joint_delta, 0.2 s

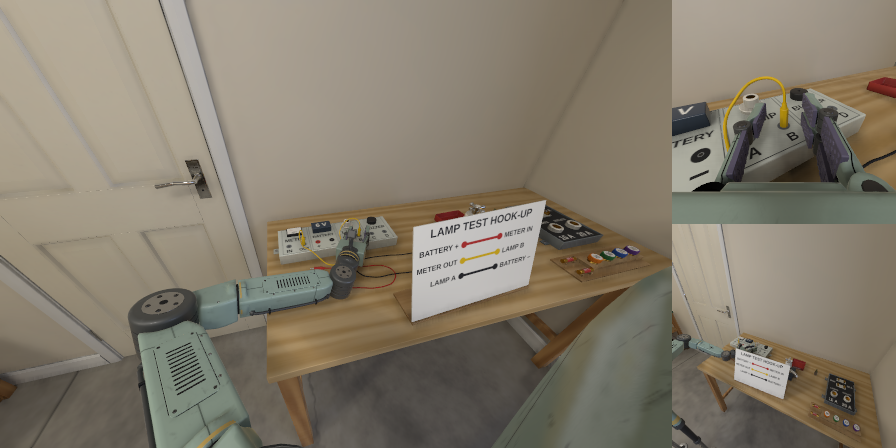R joints -19 84 107 117 16 -52 79, 705 -449 68, 66 -75 -9, -75 -66 0, 46. Torso joints 606. Base. Head -33 36. Camera 230 -48 552, 68 -44 -59, -54 -84 0

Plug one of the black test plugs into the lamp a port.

R482516494547469469509500 B500500500
